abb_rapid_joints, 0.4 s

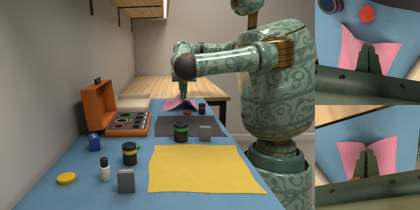R joints 110 56 -90 126 -123 110 -58, 452 -219 854, 1 1 -100, -100 -4 -1, 3. L joints 100 13 -81 109 -138 124 -35, 442 1 852, 2 0 -100, 100 5 2, 2. Torso joints 171. Base. Camera 452 1104 1087, 10 -96 -24, -99 -10 -3
T_ROB_R: MoveAbsJ [109.6,55.5,-90.0,125.7,-123.2,109.6,-57.6], vmax, fine, tool0;
T_ROB_R: g_MoveTo 2.9;
T_ROB_L: MoveAbsJ [100.1,13.5,-80.6,109.4,-138.2,124.0,-35.5], vmax, fine, tool0;
T_ROB_L: g_MoveTo 1.9;
Set_torso [171.3];
Set_base [0.0,0.0,0.0];

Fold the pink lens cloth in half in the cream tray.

T_ROB_R: MoveAbsJ [115.5,54.5,-88.1,123.6,-119.6,115.3,-61.3], vmax, fine, tool0;
T_ROB_R: g_MoveTo 5.2;
T_ROB_L: MoveAbsJ [105.3,12.8,-77.6,107.7,-134.9,128.4,-38.3], vmax, fine, tool0;
T_ROB_L: g_MoveTo 0.0;
Set_torso [170.3];
Set_base [0.1,0.1,0.0];
